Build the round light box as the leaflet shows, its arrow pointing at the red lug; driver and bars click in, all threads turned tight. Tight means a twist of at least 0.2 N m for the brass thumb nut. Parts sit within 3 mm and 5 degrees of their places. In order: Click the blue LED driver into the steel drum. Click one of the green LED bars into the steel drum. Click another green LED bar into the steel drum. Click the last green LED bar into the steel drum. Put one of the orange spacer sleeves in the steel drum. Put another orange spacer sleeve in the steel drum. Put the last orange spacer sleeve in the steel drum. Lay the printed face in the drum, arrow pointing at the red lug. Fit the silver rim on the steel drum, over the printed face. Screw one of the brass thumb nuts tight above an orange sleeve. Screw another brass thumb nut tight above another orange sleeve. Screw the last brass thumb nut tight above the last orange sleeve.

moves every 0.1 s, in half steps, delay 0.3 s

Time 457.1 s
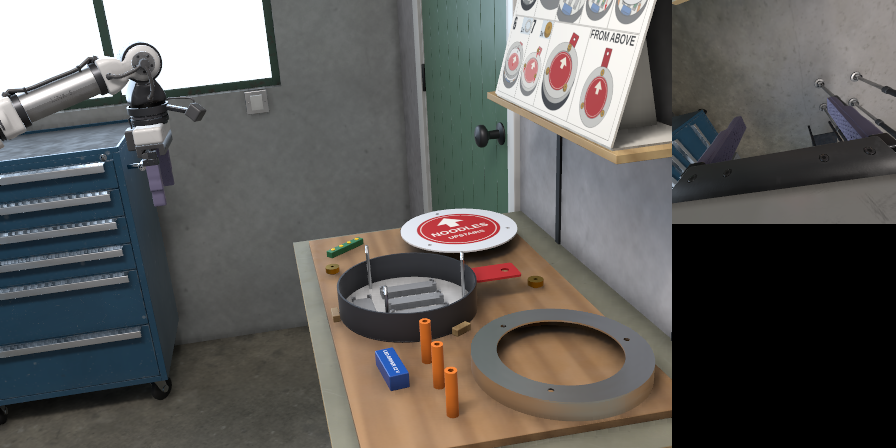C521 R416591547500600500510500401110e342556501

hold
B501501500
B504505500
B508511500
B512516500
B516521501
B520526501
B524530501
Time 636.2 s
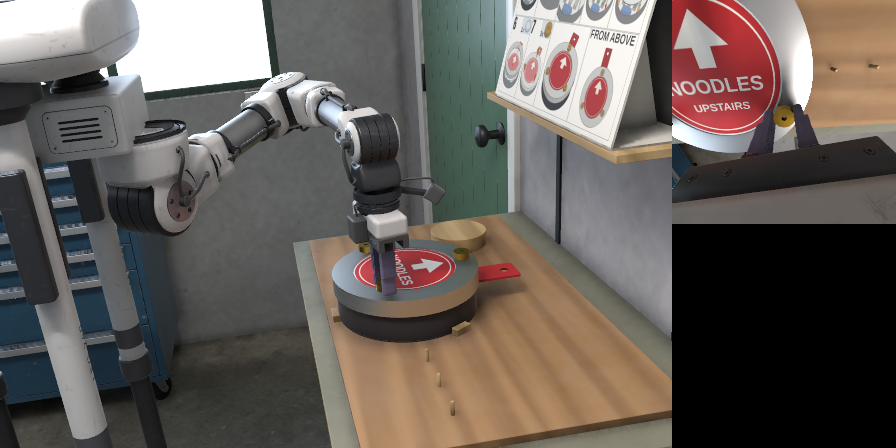C521 R508620490500600500517500401025e474560575

R498504504502622501500
R498504504503622499500
R500504504503624499500e504528500
R500504504503624499500
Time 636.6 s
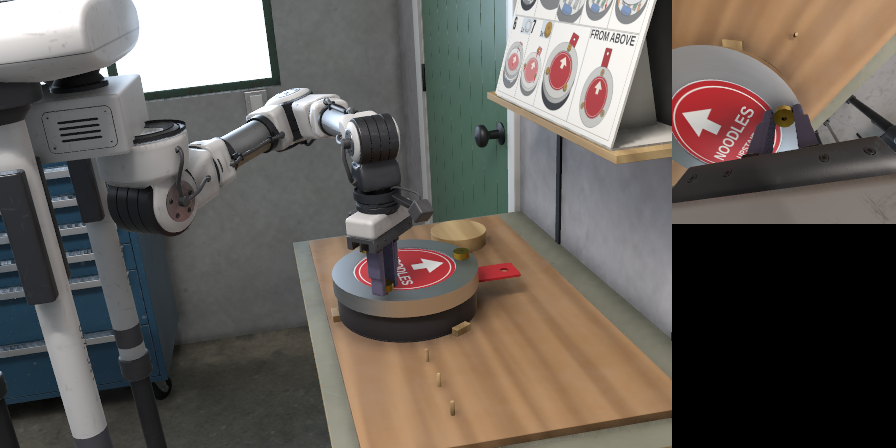C521 R508620490500600500434499425025e475567575

R500504504503622499500e502522501
R502504505501622498500
R502504505501622498500e497496501
R503504504503624499500e497480501
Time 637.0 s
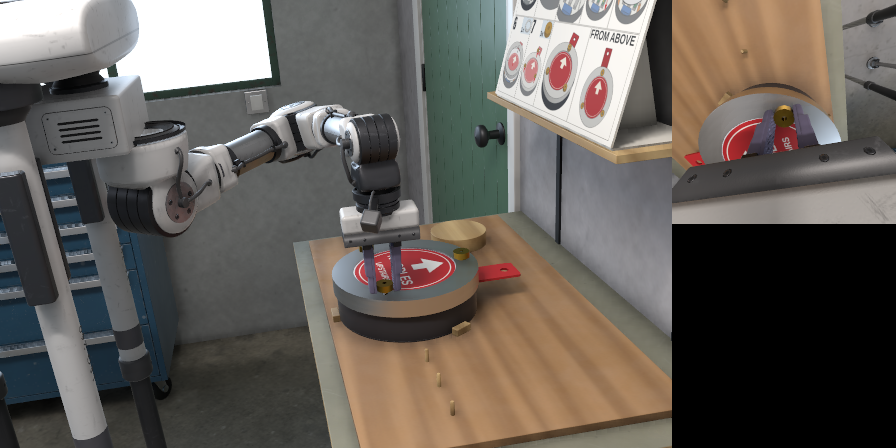C521 R508620490500600500400500505025e477574575

R503504504503624499500
R503504504500622500500e501520498
R504504502500622500500e495490504
R504504502501622498500e497484501
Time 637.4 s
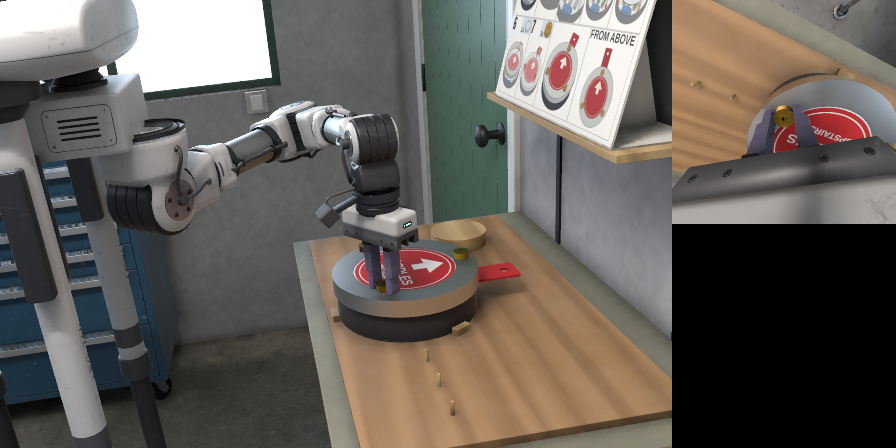C521 R508620490500600500441500581025e477574575

R504504502501622498500
R502504501501614498510e504520497
R502504501500574500508
R503504499500530500500
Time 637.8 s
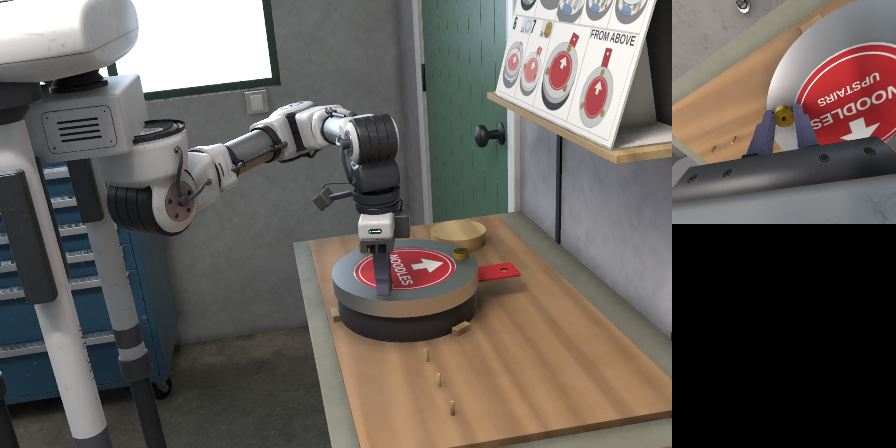C521 R508620491500600500526500597025e477574575

hold
R500498500501492498500
R499498502501452498500e497486501
R499500502500408500500
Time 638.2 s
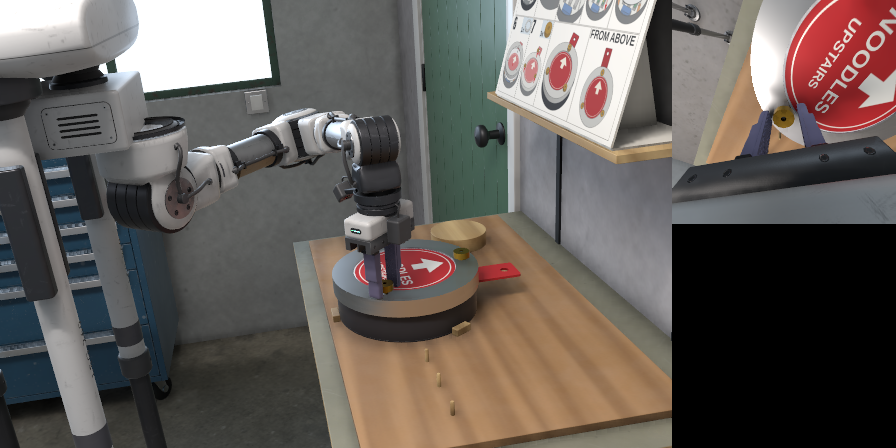C521 R508621490499600500565501576035e477577575

R502500501500386500500e494472503
R502500501500382500500
R500500500500380500500e494470503
R500500500498380499500
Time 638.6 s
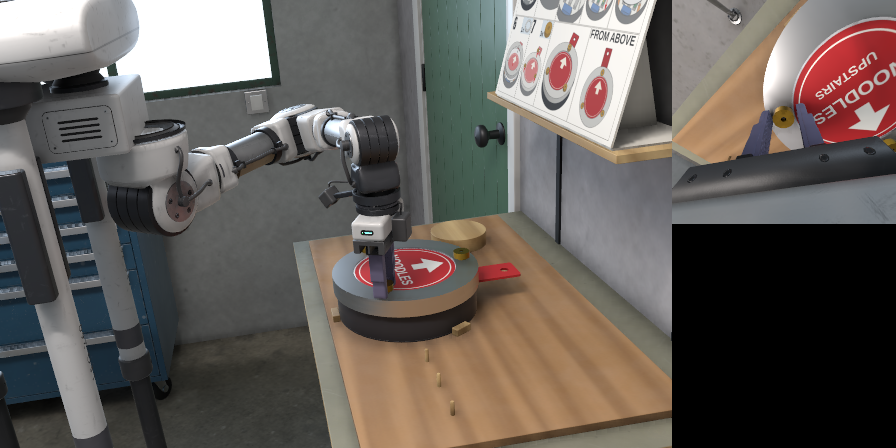C521 R508620491500600500525500597033e477575575

R500500500500382500500e495472502
R500502500500382500500
R500500500500382500500e494466499
R498500499500382500500
